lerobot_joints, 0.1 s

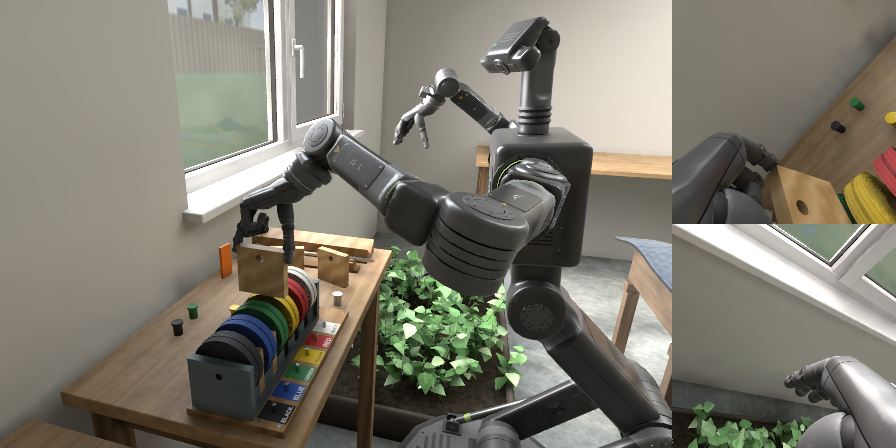R joints 116 97 -73 122 -99 100 -136, 330 -469 305, 0 0 -100, 91 -42 0, 96, tips 15 -12 123, 21 106 124, 4 106 125, -13 107 122, -28 104 102. L joints 105 76 -85 118 63 -79 38, 475 377 232, 7 24 -97, -100 2 -7, 60, tips 15 5 125, 15 -95 126, 7 -45 62, -10 -43 56, -21 -38 54. Torso joints 253. Base. Camera 147 1033 534, 27 -91 -33, -96 -29 1
{"right_j1.pos": 116.1, "right_j2.pos": 97.4, "right_j3.pos": -72.6, "right_j4.pos": 122.4, "right_j5.pos": -99.3, "right_j6.pos": 99.5, "right_j7.pos": -135.9, "right_grip.pos": 100, "right_thumb_x.pos": 14.9, "right_thumb_y.pos": -12.0, "right_thumb_z.pos": 123.1, "right_index_x.pos": 21.1, "right_index_y.pos": 105.6, "right_index_z.pos": 124.2, "right_middle_x.pos": 4.0, "right_middle_y.pos": 106.3, "right_middle_z.pos": 125.3, "right_ring_x.pos": -12.5, "right_ring_y.pos": 106.7, "right_ring_z.pos": 121.6, "right_little_x.pos": -28.1, "right_little_y.pos": 104.4, "right_little_z.pos": 102.2, "left_j1.pos": 104.9, "left_j2.pos": 75.6, "left_j3.pos": -84.9, "left_j4.pos": 118.2, "left_j5.pos": 63.0, "left_j6.pos": -79.1, "left_j7.pos": 37.6, "left_grip.pos": 63, "left_thumb_x.pos": 15.2, "left_thumb_y.pos": 4.8, "left_thumb_z.pos": 124.7, "left_index_x.pos": 15.4, "left_index_y.pos": -95.2, "left_index_z.pos": 125.8, "left_middle_x.pos": 6.6, "left_middle_y.pos": -45.3, "left_middle_z.pos": 62.5, "left_ring_x.pos": -10.4, "left_ring_y.pos": -42.7, "left_ring_z.pos": 55.9, "left_little_x.pos": -21.0, "left_little_y.pos": -38.4, "left_little_z.pos": 54.2, "t1.pos": 252.6, "forward.pos": 0.0, "left.pos": 0.0, "turn_left.pos": 0.0}

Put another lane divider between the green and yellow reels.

{"right_j1.pos": 116.1, "right_j2.pos": 97.4, "right_j3.pos": -72.6, "right_j4.pos": 122.4, "right_j5.pos": -99.3, "right_j6.pos": 99.5, "right_j7.pos": -135.9, "right_grip.pos": 100, "right_thumb_x.pos": 14.9, "right_thumb_y.pos": -12.0, "right_thumb_z.pos": 123.1, "right_index_x.pos": 21.1, "right_index_y.pos": 105.6, "right_index_z.pos": 124.3, "right_middle_x.pos": 3.9, "right_middle_y.pos": 106.3, "right_middle_z.pos": 125.3, "right_ring_x.pos": -12.6, "right_ring_y.pos": 106.7, "right_ring_z.pos": 121.6, "right_little_x.pos": -28.2, "right_little_y.pos": 104.3, "right_little_z.pos": 102.2, "left_j1.pos": 103.8, "left_j2.pos": 75.3, "left_j3.pos": -85.5, "left_j4.pos": 118.2, "left_j5.pos": 61.5, "left_j6.pos": -78.7, "left_j7.pos": 38.8, "left_grip.pos": 47, "left_thumb_x.pos": 16.0, "left_thumb_y.pos": -22.6, "left_thumb_z.pos": 126.8, "left_index_x.pos": 16.3, "left_index_y.pos": -69.3, "left_index_z.pos": 126.5, "left_middle_x.pos": 6.6, "left_middle_y.pos": -45.0, "left_middle_z.pos": 63.1, "left_ring_x.pos": -9.8, "left_ring_y.pos": -42.0, "left_ring_z.pos": 56.1, "left_little_x.pos": -19.5, "left_little_y.pos": -38.8, "left_little_z.pos": 54.1, "t1.pos": 252.6, "forward.pos": 0.1, "left.pos": 0.0, "turn_left.pos": 0.0}
